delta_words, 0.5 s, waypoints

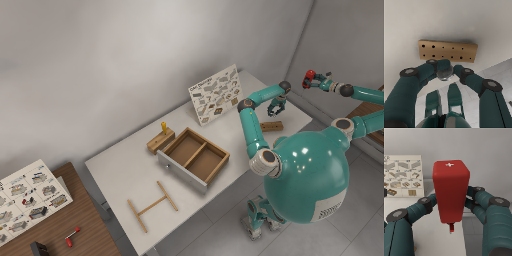R 722 1069 1174, -59 30 75, 78 -3 63, 35, tips 0 -23 143, 12 29 147, -12 29 147. L 522 1247 1048, 0 100 0, 99 0 11, 14, tips 0 17 145, 12 -4 142, -12 -24 147. Base. Camera 1403, -1 80 60, 100 2 0

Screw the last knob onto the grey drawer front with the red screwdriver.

R up 1 tipaway 0 close 15t500540475i500461483m500460482 L left 135 down 21 near 2 tipaway 19 ccw 16 tipleft 20 close 14t500487495i500500500m500521493
